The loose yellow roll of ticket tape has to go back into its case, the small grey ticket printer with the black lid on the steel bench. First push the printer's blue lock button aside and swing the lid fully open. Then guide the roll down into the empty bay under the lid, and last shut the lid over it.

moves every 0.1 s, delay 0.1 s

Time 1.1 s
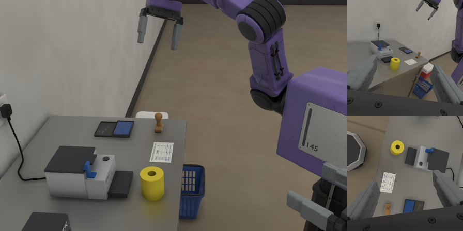C531 R487581490484591461409471469094e550553450 L557603364438507578578493562094e675589324

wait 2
R498503500500499500500
R495508500500497500500e498500502
R491515501501495501500e498499504
R488521501502493501500e498498505
R485528502503490502500e496498506
R483534502504487503500e494498507
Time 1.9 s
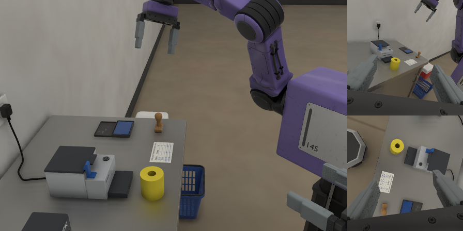C531 R485586490485591461412470464094e549553452 L557603364438507578578493562094e675589324

R482541503506484503500e494499509
R481547504509481504500e494499509
R481552505511477505500e493499510
R482556505514472506500e493498511
R483558505516467506500e493498511
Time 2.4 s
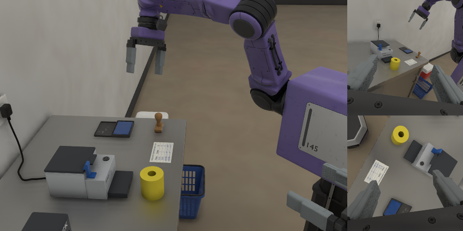C531 R476606491490594468426471439094e546552456 L557603364438507578578493562094e675589324

R483558504518462507500e493498512
R483557503519457508500e493499512
R481554499520452509500e494499512
R479549495521447510500e495499511
R477543489521444511500e495499511
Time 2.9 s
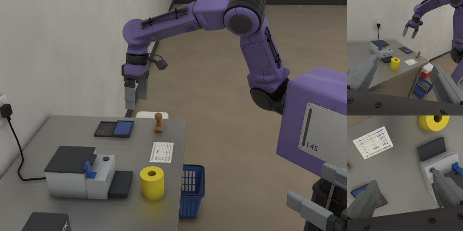C531 R468633493493599490481489403094e542551462 L557603364438507578578493562094e675589324

R476536482520443512500e496499511
R474529474518443513500e497498511
R474522467517444514500e497499510
R474516462516447514500e497499509
R477510459514451514500
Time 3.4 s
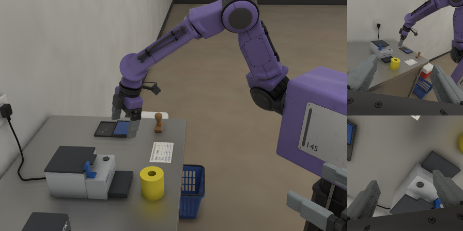C531 R456649484474596507564522426094e540551467 L557603364438507578578493562094e675589324

R480505458512456514500
R484501459510462514500
R488499464508469512500
R492498470505476510500
R495498479503483507500
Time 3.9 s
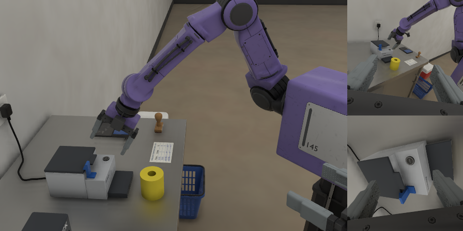C531 R447652466451587500587548487094e539551470 L557603364438507578578493562094e675589324

R498499488502491504500
R499499495
hold
hold
hold
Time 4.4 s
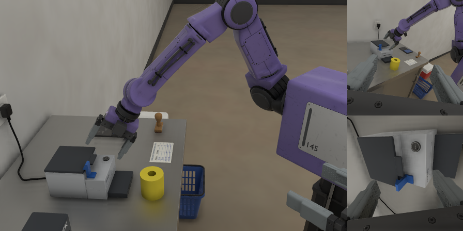C531 R446651460446584495584554503094e539551471 L557603364438507578578493562094e675589324

R500500501
hold
hold
R500500501
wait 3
R495502497500495501460
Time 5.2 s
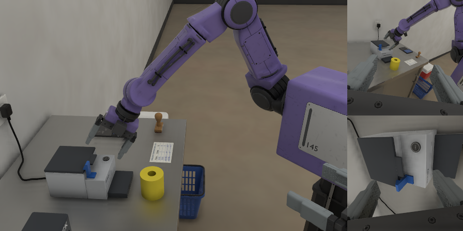C531 R446651460446584495584554502094e539551472 L557603364438507578578493562094e675589324

R490504494500490503460
R486507493499486504470
R484509493499486505500
R484512493499486505500
R486514492500487505500
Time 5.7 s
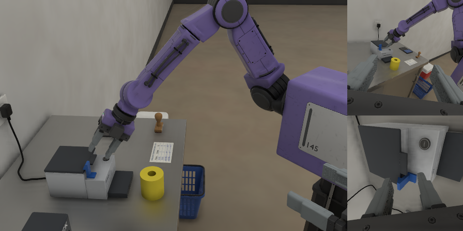C531 R441653458444582486581557514044e533553479 L557603364438507578578493562094e675589324

R487516493500491503500
R488517494
R490515496502497501500
R494511498504495501500
R499507500506491503500
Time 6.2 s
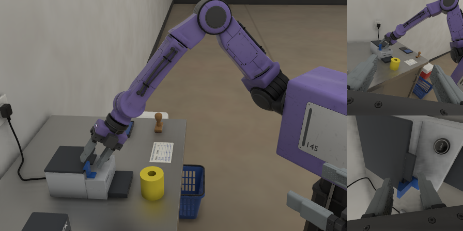C531 R435661455443580480576561525044e525559484 L557603364438507578578493562094e675589324

R502505502508488503500
R504504502507484504500
R504504501506482505500
R506505500506482505500
R507505501508482504500
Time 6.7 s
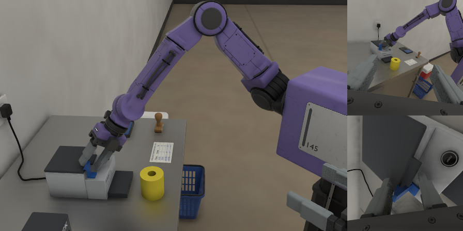C531 R435663455442578476565562545046e523561489 L557603364438507578578493562094e675589324

R507504501509482504500
R506504501511483504500
R505503502514489502507
R504502503518497500506
R502500503519507498500
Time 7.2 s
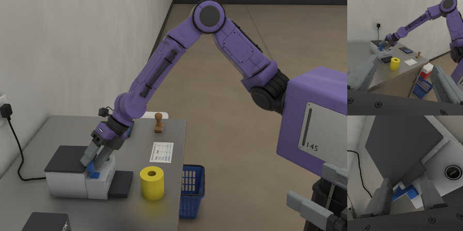C531 R435662455442577472546559566048e523562494 L557603364438507578578493562094e675589324

R501498503516512498510
R501494502508508498500
R499486501499501499500
R496476503494497500500
R491468504493497500500
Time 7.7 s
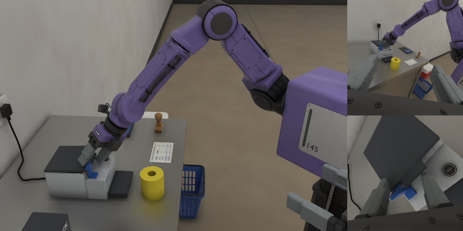C531 R435659456442581491555546570057e527558475 L557603363438507578578492562094e675589324

R485461503495497501491
R478457501497496503500e503499529
R471457501499493504500e498504526
R466461501500491504500
R462467503502491505500
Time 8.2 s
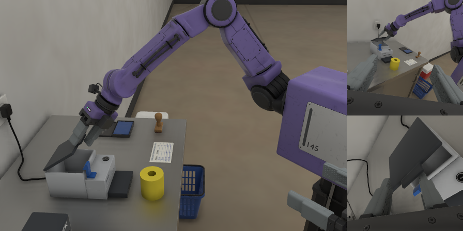C531 R428642457441579482549553570048e529556491 L557603364438507578578493562094e675589324

R460474504504492505500
R460483503506492504500
R460490502507492503500
R462497502507492503500
R466501502506492503500
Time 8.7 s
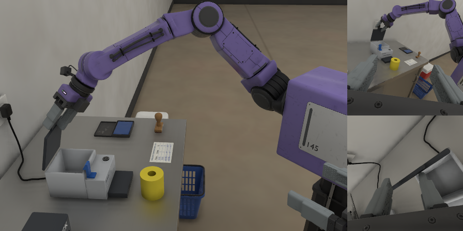C531 R410630459439577479535550579048e520565495 L557602364438507578578493562094e675589324

R473504503505492503500
R480506502505493502500
R488504501
R495501500
R500499499500500501500
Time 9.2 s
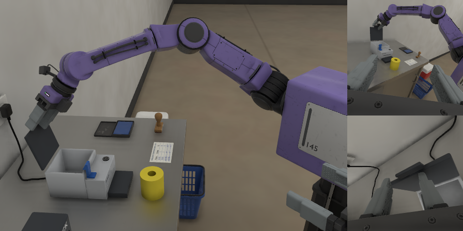C531 R398631460439577479525543587048e512576494 L557603364438507578578493562094e675589324

hold
hold
R511500499
R524501497500500500503
R540503495502502500500
